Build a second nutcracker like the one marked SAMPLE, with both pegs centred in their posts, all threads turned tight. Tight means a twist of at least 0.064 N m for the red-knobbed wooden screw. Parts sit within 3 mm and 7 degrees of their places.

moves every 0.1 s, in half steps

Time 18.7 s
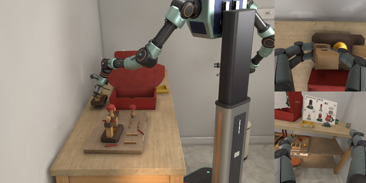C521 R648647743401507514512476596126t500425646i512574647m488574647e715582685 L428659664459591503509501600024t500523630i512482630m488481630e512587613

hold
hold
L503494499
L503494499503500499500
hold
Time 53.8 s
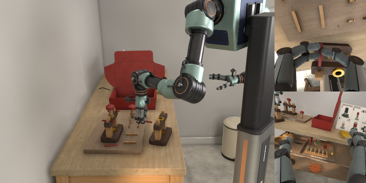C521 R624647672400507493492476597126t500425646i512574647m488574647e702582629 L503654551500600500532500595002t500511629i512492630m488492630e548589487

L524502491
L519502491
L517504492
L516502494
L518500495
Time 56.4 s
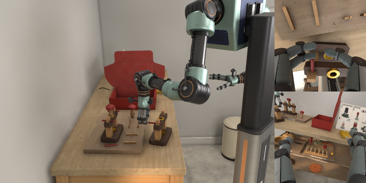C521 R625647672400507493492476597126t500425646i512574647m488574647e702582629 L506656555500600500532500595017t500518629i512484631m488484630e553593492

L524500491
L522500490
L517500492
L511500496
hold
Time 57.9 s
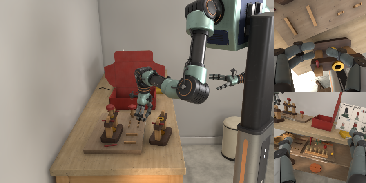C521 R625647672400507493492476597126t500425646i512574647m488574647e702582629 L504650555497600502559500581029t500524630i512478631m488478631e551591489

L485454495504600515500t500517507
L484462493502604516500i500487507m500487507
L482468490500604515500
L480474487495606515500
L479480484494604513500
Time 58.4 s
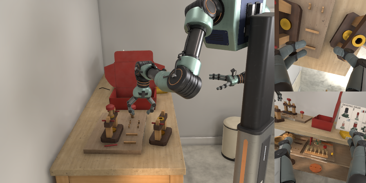C521 R625647671400507493492476597126t500425646i512574647m488574647e702582629 L500642553488599508599512499059t500538637i512462639m488462639e541579477

L476488481492606509500
L475494478492606509500
L475500476492608509500t500501501
L477504477492608509500t500501501
L477508477492606509500
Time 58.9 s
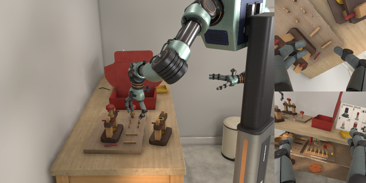C521 R624647671400507493492476597126t500425646i512574647m488574647e702582629 L493641547490599512553515417060t500539638i512462639m488462639e527561470

L479512478492606509500
L481516479493604510500
L483518479494602508500
L485516480498596505500
L484516482502588501500
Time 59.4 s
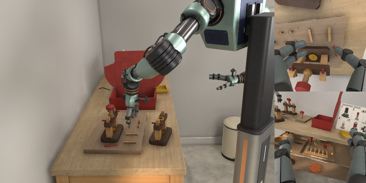C521 R624647671400507493492476597126t500425646i512574647m488574647e702582629 L488646542495599515467512407060t500539638i512462639m488462639e522553469

L486518483506580496500
L486518483509578495500
L487518485511572494500
L489520486514570493500
L490522487518570493500
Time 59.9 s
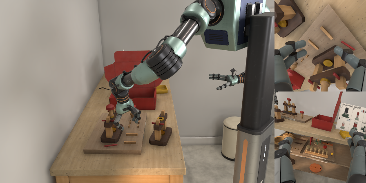C521 R624647671400507493492476597126t500425646i512574647m488574647e702582629 L485651538514596523417523450060t500539638i512462639m488462639e522557471

L489526486521568496500
L490534487520560500500
L495538491515550505500
L500526496509532504500
hold
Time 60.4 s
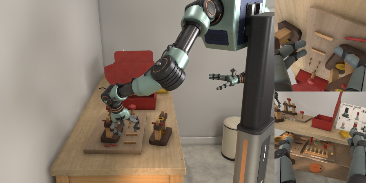C521 R624647671400507493492476597126t500425646i512574647m488574647e702582629 L483659536524593528404527492060t500539638i512462639m488462639e526570477

hold
hold
hold
L498524499
L498548499499500502500
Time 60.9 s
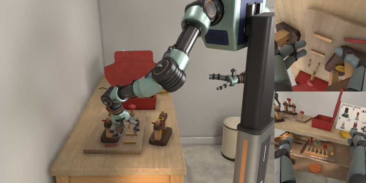C521 R624647671400507493492476597126t500425646i512574647m488574647e702582629 L483662536524593527404527492060t500539638i512462639m488462639e527571478

L501552503
L502542501
L501530498
L498520499
L488510497
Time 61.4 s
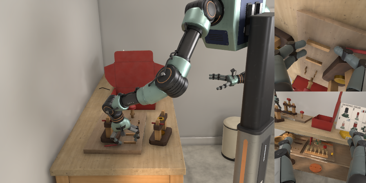C521 R624647671400507493492476597126t500425646i512574647m488574647e702582629 L483671536523593527404526492059t500538637i512462639m488462639e530580485

L476502496
L470500493
L467500495
L469500495t500503500
L469500495
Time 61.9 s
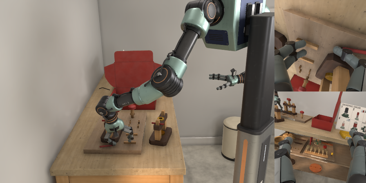C521 R624647672400507493492476597126t500425646i512574647m488574647e702582629 L475671535523593527404526492059t500538637i512462639m488462639e527581489

L469500495
L467500495t500503501
L467500495t500503501
L472498494
L486488496t500503501
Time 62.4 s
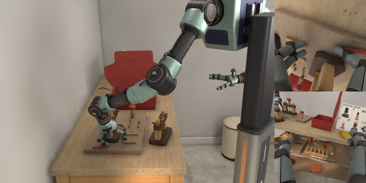C521 R624647672400507493492476597126t500425646i512574647m488574647e702582629 L467671534523593527404526492061t500540637i512462639m488462639e522582496

L498480499t500503501
L504482500t500500501
Lt500498500
hold
hold
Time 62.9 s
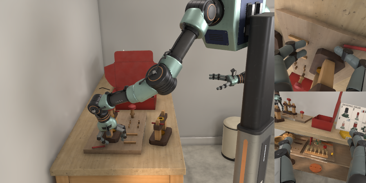C521 R624647671400507493492476597126t500425646i512574647m488574647e702582629 L467668534523593527404526492061t500540638i512462639m488462639e522580493

hold
hold
hold
L502498501
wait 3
L500466476491484490500t500495495i500508492m500509492
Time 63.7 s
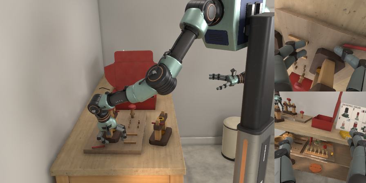C521 R624647672400507493492476597126t500425646i512574647m488574647e702582629 L467668534523593527404526492060t500539638i512462639m488462639e522580494

L496434450479464478500t500488492i500512492m500512492
L493416427467444470500t500489492i500511493m500511493
L491418420458430466500i500509497m500509497
L486424426453416468500t500497498i500511499m500511499
L483438440451410477500t500498500i500506500m500505500
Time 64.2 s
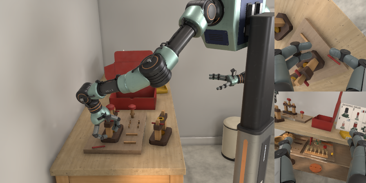C521 R624647671400507493492476597126t500425646i512574647m488574647e702582629 L465649517536592515432536436034t500527629i512477631m488477631e515568485

L481460459455408489500t500498500i500505500m500505500
L477476473456404496500t500495500i500504500m500504500
L475490482460400502500t500494500
L469498491464402506500
L467506495469400511500t500496500m500501500
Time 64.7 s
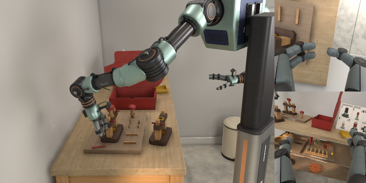C521 R624647671400507493492476597126t500425646i512574647m488574647e702582629 L458644509529595508511505401021t500522629i512483631m488483630e513562483

L467510501474398515500t500499500
L465512504478396516500t500499499i500502499m500502499
L465510504482398516500t500498500i500500499m500500501
L464506506486396518500t500498500i500501500m500501500
L465502504488396517500i500499501m500499501
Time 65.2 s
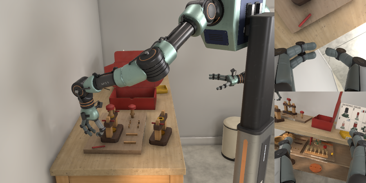C521 R624647671400507493492476597126t500425646i512574647m488574647e702582629 L448647510508599507586496449018t500519629i512484630m488484631e514562481

L466496503492394514500i500499501
L469492502494394513500
L474490500495394511500
L479490497497394507500
L487496501498396504500
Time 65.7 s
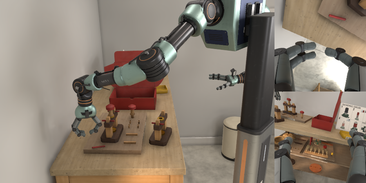C521 R624647671400507493492476597126t500425646i512574647m488574647e702582629 L440646510494600501591505541018t500518629i512483631m488484631e514562482

L494504508497394501500
L501520527501394498500
L509536545503396497500
L518550569504398495500
L521552581506410496500
